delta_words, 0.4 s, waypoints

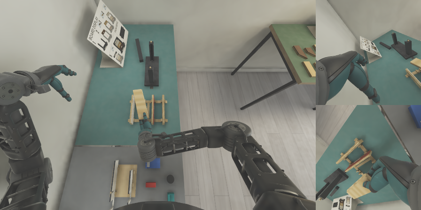R -74 629 186, -26 14 96, 3 99 -13, 7, tips 18 34 124, 18 57 125, 4 55 124, -12 54 120. L -359 420 253, 5 100 6, 10 5 -99, 96, tips 15 12 123, 21 -106 124, 4 -106 125, -13 -107 122. Base. Camera 790, 0 93 37, 100 0 0

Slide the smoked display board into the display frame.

R right 18 down 1 away 13 tipaway 4 ccw 4 tipright 7 close 7t500530486i502480491m501493496r500499500 L right 0
